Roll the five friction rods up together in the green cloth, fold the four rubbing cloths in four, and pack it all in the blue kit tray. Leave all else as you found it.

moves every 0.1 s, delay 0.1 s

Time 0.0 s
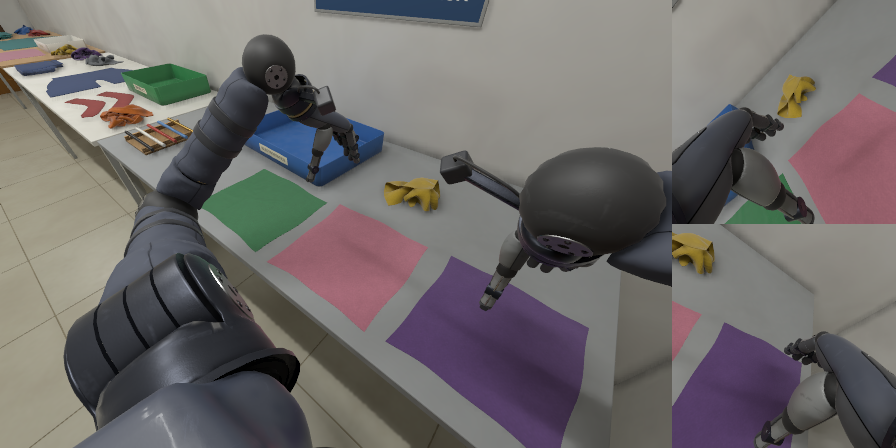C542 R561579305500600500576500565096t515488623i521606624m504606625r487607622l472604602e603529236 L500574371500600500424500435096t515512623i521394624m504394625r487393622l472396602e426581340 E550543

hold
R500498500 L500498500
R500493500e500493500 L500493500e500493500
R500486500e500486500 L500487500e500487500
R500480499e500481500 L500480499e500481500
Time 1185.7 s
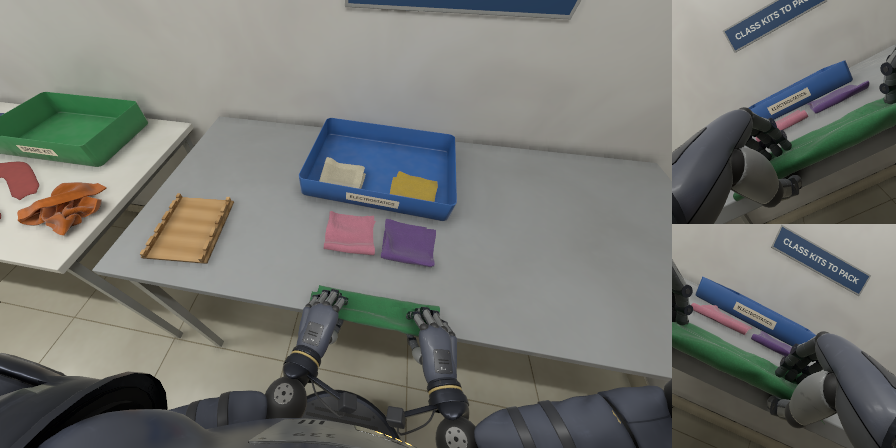C552 R543657298487575565514436576025t515527625i521566625m504568626r487571622l473564609e618601254 L503657305534576555486562423033t515477624i521430625m504429626r488429621l473427609e406624239 E510552

R500503498504501499500r500499500l500501500 L499504497504500499500t500495499m500502499r500506500l500505500
R500503497506501499500i500501501r500498500l500503500 L499504496506500499500t500497500i500502500m500501500r500503500l500503500
R500502496508500498500t500501500i500502501r500496500l500504500e495510491 L499504495508500499500t500496499i500501500m500502500l500504500
R499502496510500498500t500506499i500499500m500497499r500493500l500499500e495512486 L499504495509500498500t500490498i500505499m500504499
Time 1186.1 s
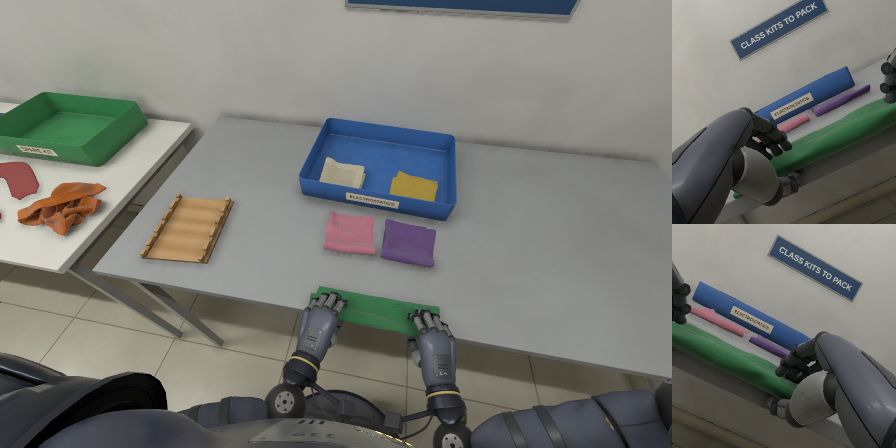C552 R543658297489569572512429570026t515527625i521567626m504569626r487569622l473566609e616604252 L503658304535570562487569429028t515473624i521431625m504430625r488430622l473431609e406624238 E510552

R499502496511500498500t500511497i499495498m500496498r500493500e494513485 L499503496509500498500t501483495i500508498m500506498l500503500
R499502496509500498500t501515496i499492498m500495498e494510490 L500503497508500498500t501484495i500508498m500507498r500503499
R499503497508500498500t501513496i500493498m500495499r500496499 L500502497507500498500t501492498l500502500
R500503498508500499500t501513495i500494498r501495498 L500502498507500499500t500500501i500502500m500503500r500501500l500502500
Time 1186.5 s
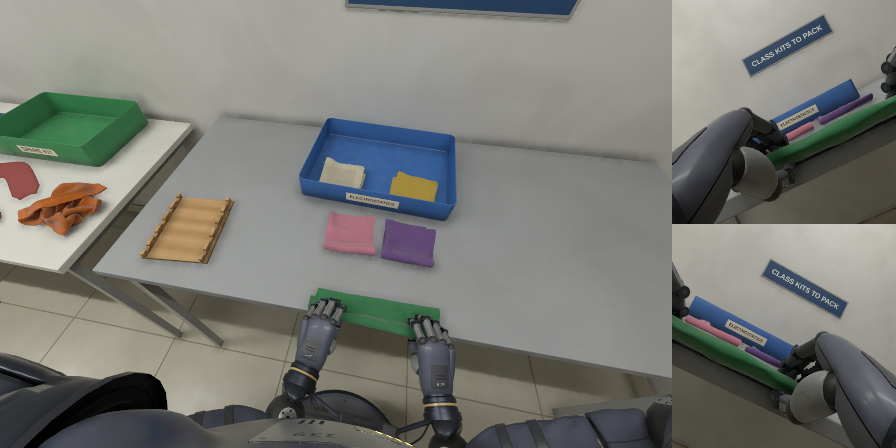C552 R543658296491558581510419558013t516537623i521564625m504565624r487566622l473564609e613609248 L503658303537561570489578439010t516461621i521436624m504434624r488433621l472434609e407624238 E510552

R500503498508500499500t501511496i500493498m500496499l500499500e494508492 L500503498508500499500t500505502i500500501r500499501l500502500
R499503498509500499500t501505498i500496499m500498499r500497499e494510487 L500502498509500498500t500503501l500502500
R499503497510500498500t500501500i500498500m500499500r500499500e493511487 L500502498509500498500t500500501i500502500m500503500r500501500l500502500
R499503497511500498500i500497500l500499500 L500503497510500498500t500497499i499503499m500504499
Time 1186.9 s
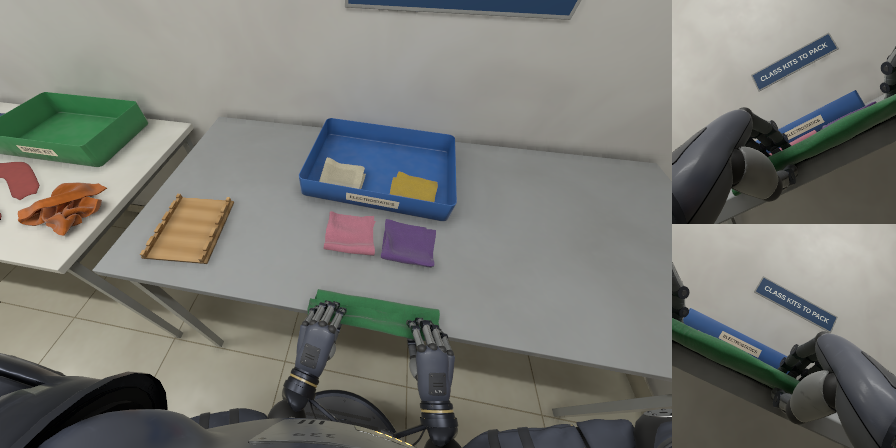C552 R543658295492546588508412547012t516537622i521564625m504565624r487565622l473563609e610613243 L503658302538550578491586449014t516464623i521436625m504435625r488432622l472437609e409625240 E510552

R499502497512500498500t500503499r500498499e490510492 L500502497511500498500t500495499i499504499l500502500
R500501498508500499500t500506499i500496499m500498500l500499500 Lt500494498i500504499m500505499r500501500
Rt501507498i500495499m500498500 L500501500502500499500t500494498i500505499r500501500
Rt500502500i500498500m500499500l500499500 Li500503499
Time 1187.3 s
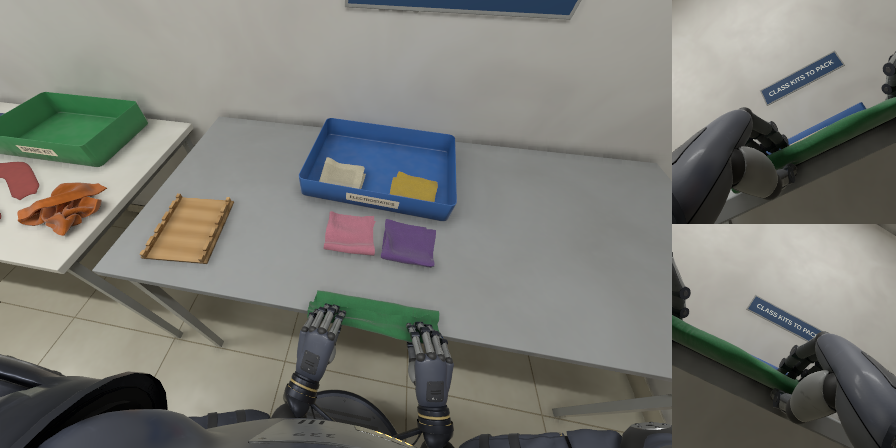C552 R543659294493536593507407536011t516537623i521563625m504564625r487564621l473562609e608615241 L503659302539541582493591458010t515463622i521438624m504436625r488434621l472438610e411626241 E510552

Rt500501500r500500501l500499500 Lt500498500i500502500l500501500
Rl500499500 Lt500497499r500501500
Rt500499501i500499500l500499500 Lt501496499i500503499
Rt500498501r500499500l500499500 Li500503499m500504499l500501500
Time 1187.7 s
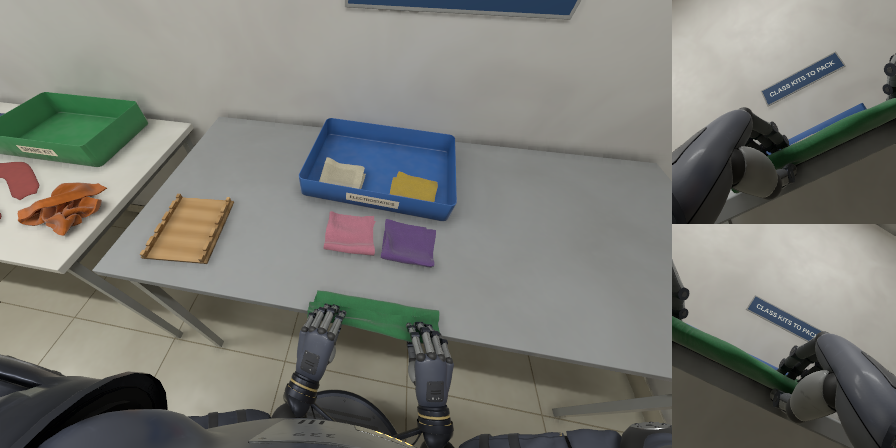C552 R543659294493536593507407537012t515536624i521563625m504564625r487564622l472561609e608615241 L503659302539541582493591459010t515463623i521439625m504436625r488435621l472439610e411626241 E510552

Rl500499500
Rm500499500l500499500 Lt500497499
Rr500499500 Li500502500
Rt500502499i500498499m500498500l500499500 Lt500496499r500501500
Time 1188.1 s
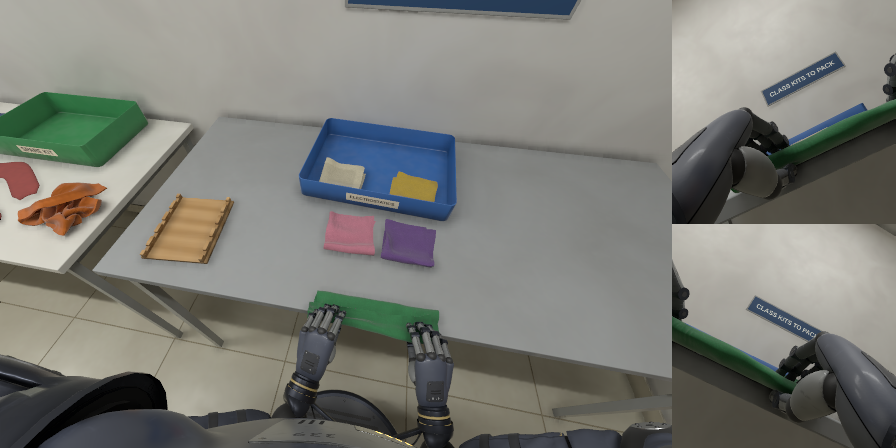C552 R543659294493536593507407537013t515534624i521563625m504563625r487563622l472560609e608615241 L503659302539541582493591459010t515463623i521439625m504436625r488435621l472439610e411626241 E510552

Rt500505499i500497499r500498499 Lt501488496i500507498m500506498r500502500
Rt500507498i500496499m500497499 Lt502481492i499511496m500508497r500503499l501501500
Rt501509497i500495499m500497499r500498499 Lt502481492m501509497
Rt501509497i499494499 Lr500503499
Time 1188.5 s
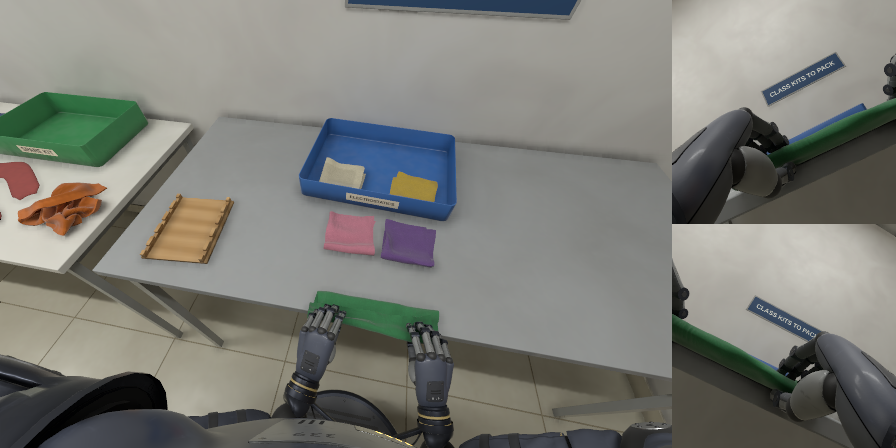C552 R543659294493536593507407537011t515536624i521562625m504563625r487563621l472559609e608615241 L503658302539541582493591459006t516459622i521440624m504437625r488437621l472439610e411626241 E510552

Rt501512496i499493498m500496499 Lr500502500l500502499
Rt501514495i499491497m500495498 Li500511496
Rt502517494i500490497m500494498l500499500
Rt502519492i500489496m500493497r501497499 Lr500502499
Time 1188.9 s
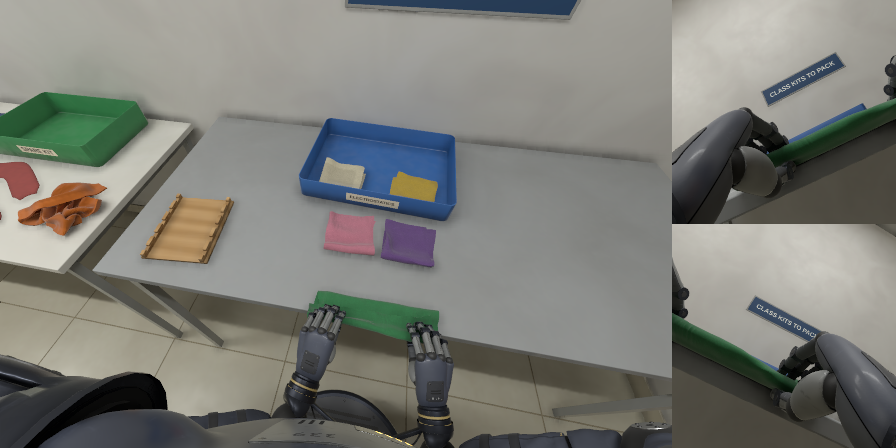C552 R543659294493536593507407537010t515537624i521562625m504563625r487563621l472559609e608615241 L503658302539541582493591459005t516459622i521440624m505438625r487437621l472440609e411626241 E510552

Rt502521491i500487495
Rt501515494i499490497m500494498r500498499
Rt500508498i499494499m500495499r500499500
Rt500502499i500498499m500496499
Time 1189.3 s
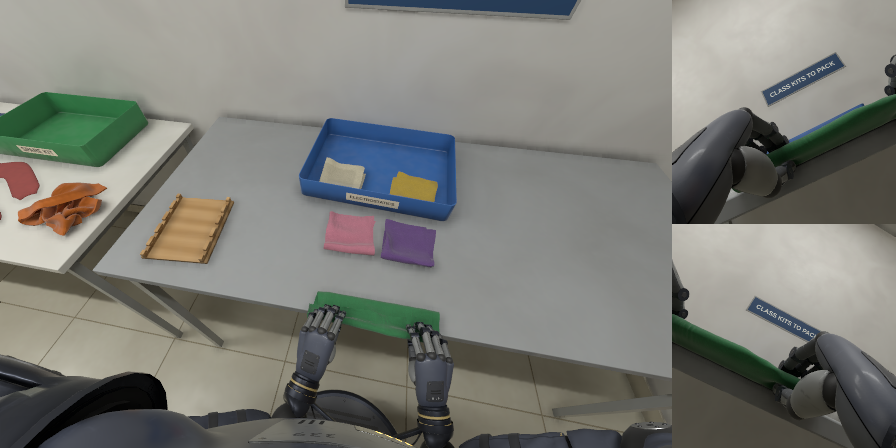C552 R543658294493536593507407536002t516543622i521559625m504562625r488562621l472559609e608615241 L503658302539541582493591459005t516459621i521440624m505438625r487438621l472441609e411626241 E510552

Rt500504499i500496499l500499500
Rt501506498i500495498m501495498
Rt501507497m501494498r500498499
Rt501508497i500494498
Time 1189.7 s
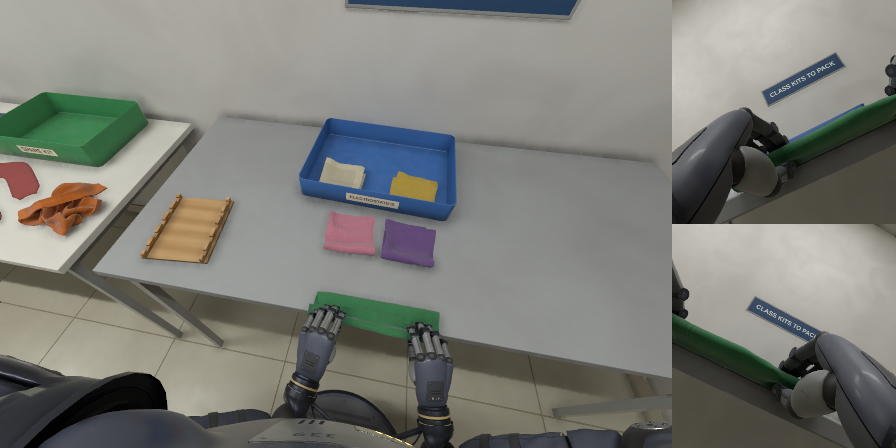C552 R543658294493536593507407536002t516543622i521558624m504562625r488562621l472558609e608615241 L503658302539541582493591459005t516459621i521440624m505438625r487438621l472441609e411626241 E510552

Rt501509496m500494498
Rt501510496i499493498
R500500501t501511496m500493498 L500500500
R500497501498500500500t501512495i499492497 L500498500499500501500
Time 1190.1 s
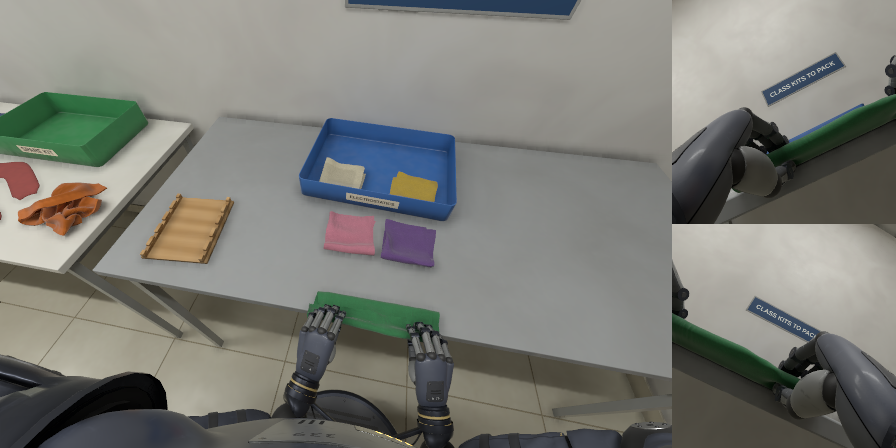C552 R543658294493536593507407536001t516543622i521558625m504562625r488562621l472558609e608615241 L503658302539541582493591459004t516458621i521440624m505439625r487438621l472441609e411626241 E510552

R500495501t501513495i500491497 L500496500498501501500
R501493502497500501500m500494498 L500493501t502487495i499510497m500506498
R501492503497500501500t501507497i500494498m500496498l500499500 L500492502498500500500t501494498i500506498m500503499r500499501
R501492503497500501500t500503499i500496499m500498499r500501501 L501492502498500500500t500498500i500504499
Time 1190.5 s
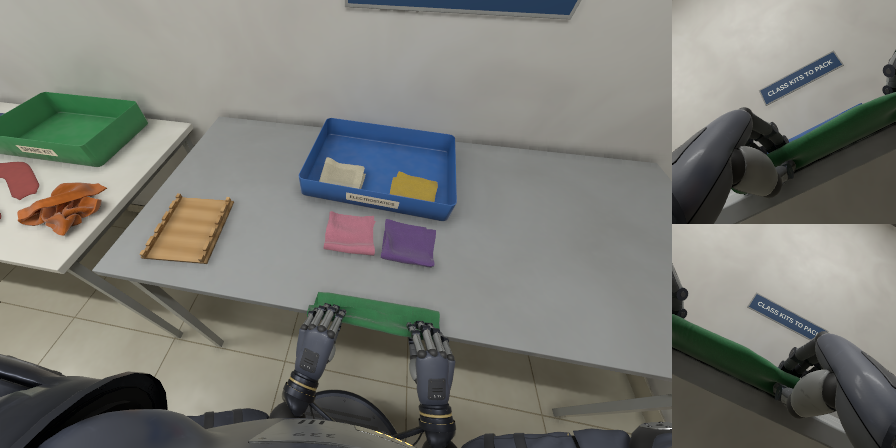C552 R543656295492540591507409540000t516544622i521558625m504559625r488561621l472558609e610613241 L503656302540543581492589456003t516459622i521439625m505441624r487439621l472441609e409625240 E510552

R500493504497500501500 L501493503497500500500m500501500l500501500
R500494505496500501500 L501494505497500501500t500496499r500501500
R501495506497500500500r500499500 L501494506498500501500i500505499m500502500
R501495506497500500500 L501495507498500500500
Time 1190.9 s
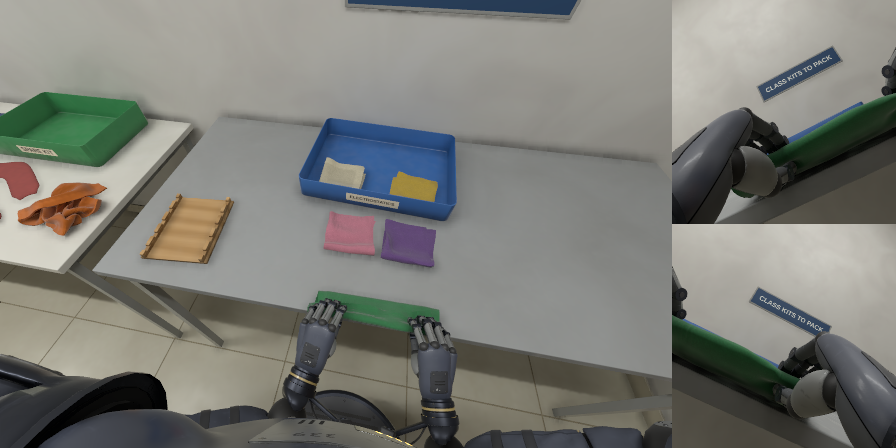C552 R543653297492544589508411545000t515543622i521558625m504558624r488562622l472557609e613611241 L503653304539547579491588453005t516460623i521440625m505441625r487438621l472442609e408625240 E510552

R501495506497500501500 L501495507497500500500
R501495506497500501500r500499500 L501495506497500501500l500501500
R501495506497500501500 L501495506497500501500t501492497i499506498m500502499r500501500
R501494506497500500500t501507497i499494498m500499500r500499500 L501495506497500500500t501489496i499507498
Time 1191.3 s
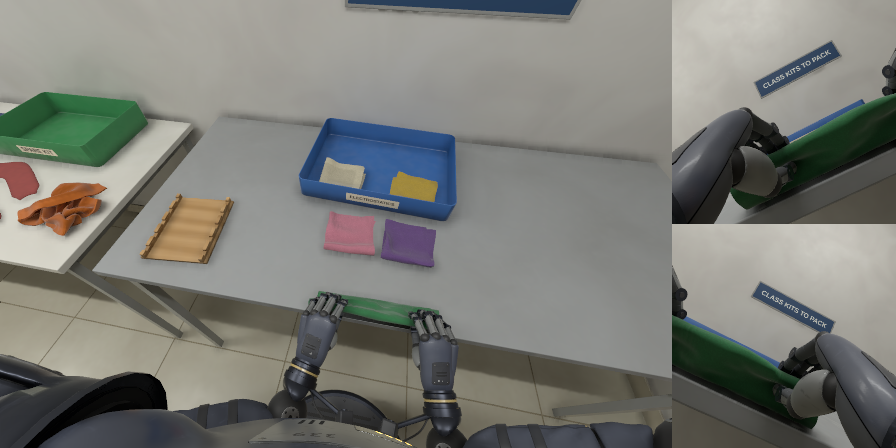C552 R544651299491548587509413549000t515543622i521558625m504557624r488560621l472557609e615609242 L504652307539551577490585449004t516460623i521440625m505443624r487439621l472442609e407624241 E510552

R501495506496500500500t501510496i499493497m500498499r500498499 L501494506497500500500t501487495i499509497m500503499r500501500
R502495506496500501500t502512495i499492497 L501495506497500501500t502485494i500510497r500502500
R502495506496500501500t502514494i500491497m500497499 L501495506497500501500t502483493i500511496m500503499
R501495506497499501500t502516493i500489496r500499500 L501495506497500501500t502482493i499512496m500504499r500502499
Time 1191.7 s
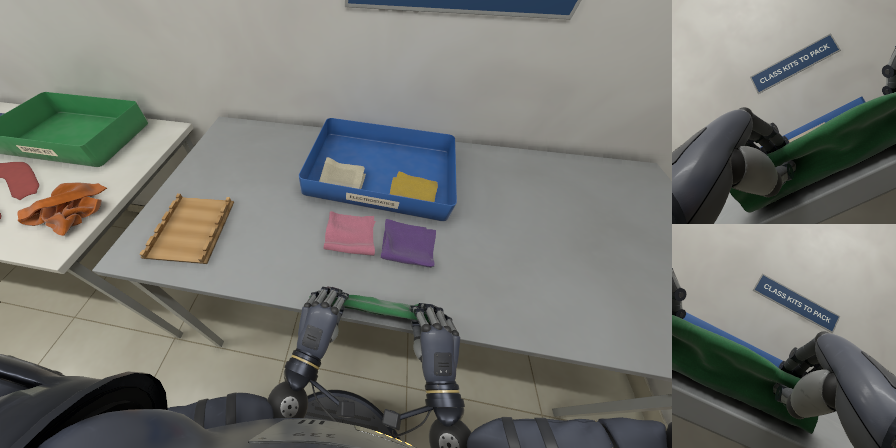C552 R544649302491554584510417554000t516544622i521558625m504556624r488559621l472557609e617607243 L504650309538555574489583445001t516458622i521440625m505444624r487441621l472443609e407624241 E510552

R501494506497500500500t502517493m500497499 L501495506497500500500r500502499l501501500
R501494506496500500500i499488496l500499500 L501494506497500500500t502483492i499513495m500504498
R501495505497500501500m500497499r500499500 L501494506497500501500t502482492i500514495l500502500
R501495505497500501500t502517492 L501494505497500501500l500502500
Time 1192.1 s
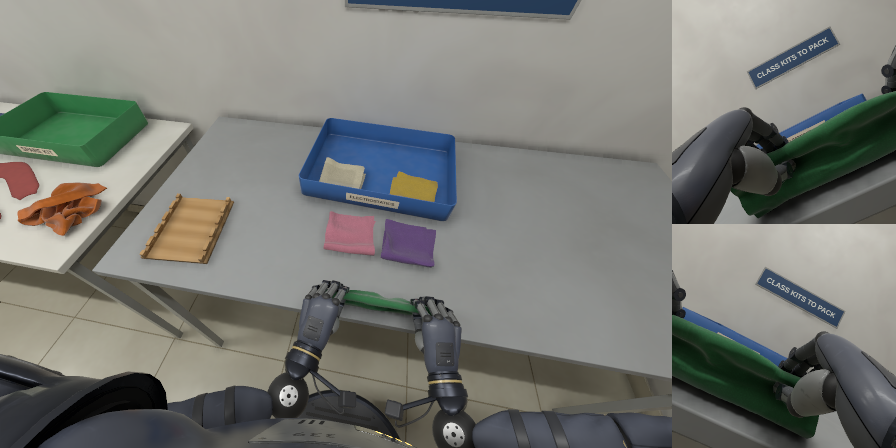C552 R545647304490558581511420558000t516545622i521559625m504556624r488558621l472556609e619604243 L505648312538559572489580441000t516457622i521440625m504445624r487443620l472443609e407624241 E510552

R501494506497500500500i499487495m500496498r500499500 L501494505
R501494506497500500500r500499500l501499500 L501494506498500500500
R501495505497500501500r500499500 L501495506497500500500
R501494505497500501500r500499500 L501494505497500501500
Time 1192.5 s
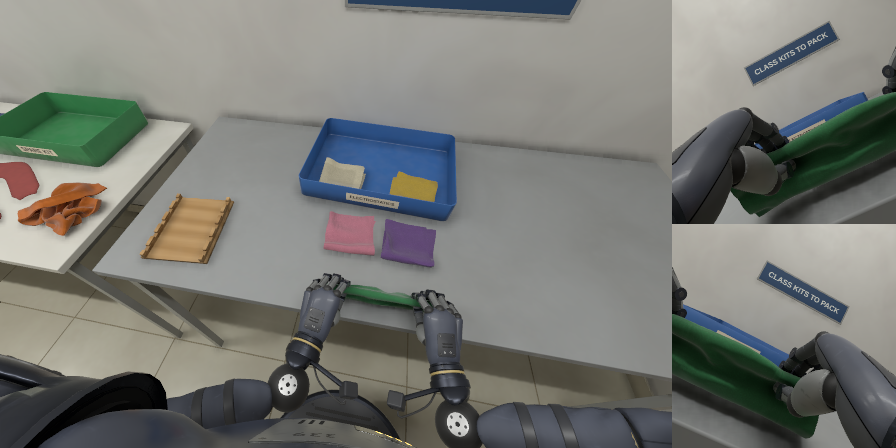C552 R545645307490561578511423562000t515545622i521559625m504556624r488557621l473556609e620602244 L505645314537562569488577438000t516457622i521440625m504445624r487443620l472444609e407625242 E510552

R501493506497500500500r500499500 L501494505497500501500
R501493505497500500500r500499500 L501494505497500500500
R501494505497500501500r500499500 L501493505497500500500
R501494505r500499500e503494505 L501494504498500501500
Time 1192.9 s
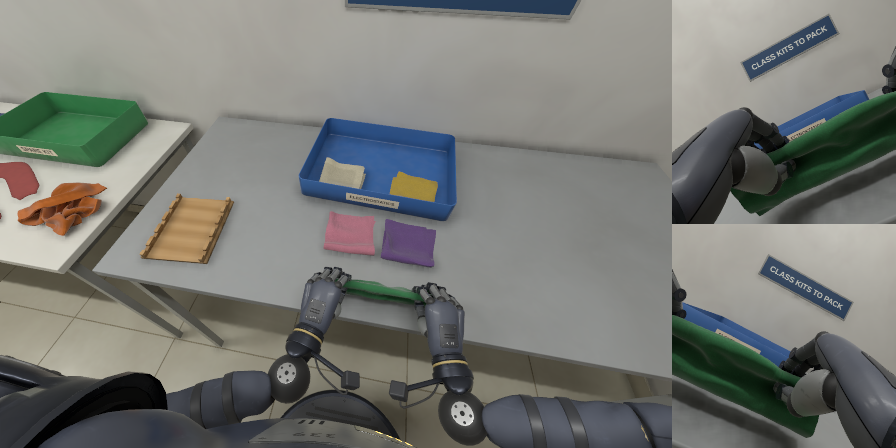C552 R545643309489565575512426566000t515545622i521559625m504556624r488555621l473556609e622600245 L505643317537565566488574434000t516457622i521440625m504445624r487443620l472444609e408625243 E510552

R501495504498500500500r500499500 L501495503498500501500
R500497502r500499500 L500497503
R500498501r500499500 L500498502
Rr500499500
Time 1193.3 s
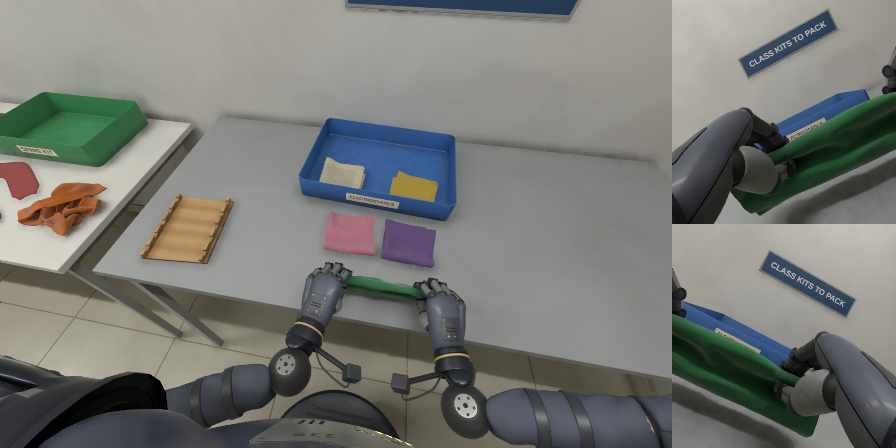C552 R546641310489566574512427567000t515545622i521559625m504556624r488554621l473555609e622599246 L506642318536567565487573433000t516457622i521440625m504445624r487443620l472444609e408625244 E510552

Rr500499500
Rr500498500
hold
hold
R500495502499500500500r500498499 L500495502499500500500
